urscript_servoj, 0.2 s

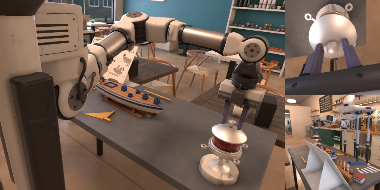R joints -17 108 89 104 72 87 -87, 631 -289 197, 0 0 -100, 0 -100 0, 36. Torso joints 640. Base. Camera 22 -380 502, 75 53 -40, 61 -79 8
servoj([-0.3016, 1.8800, 1.5514, 1.8225, 1.2628, 1.5155, -1.5147])
rq_move(172)
set_torso([0.640])
set_base([0.000, 0.000, 0.0000])

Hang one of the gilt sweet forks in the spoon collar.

sync()
